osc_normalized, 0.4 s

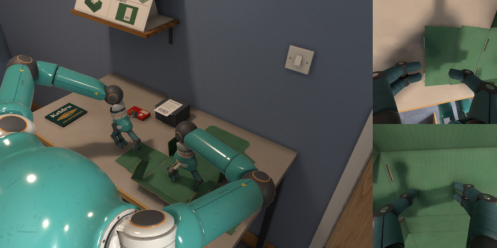R 475 -24 19, 1 1 -100, -1 100 1, 72, tips 0 -45 146, 12 44 146, -12 43 147. L 473 254 31, 0 -23 -97, 0 -97 23, 48, tips 0 33 129, 12 -32 131, -12 -31 130. Base. Camera -147 -479 871, 64 47 -61, 60 -80 2

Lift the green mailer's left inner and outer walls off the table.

[0.000, 0.000, 0.000, 0.000, 0.000, 0.000, -0.17, 0.000, 0.000, 0.000, 0.000, 0.000, 0.000, 0.000, 0.007, -0.004, 0.007, -0.003, -0.028, 0.020, -0.007, -0.014, 0.25, 0.000, 0.000, 0.000, 0.000, 0.000, 0.000, 0.000, 0.000, 0.000, 0.000, 0.000, 0.000]
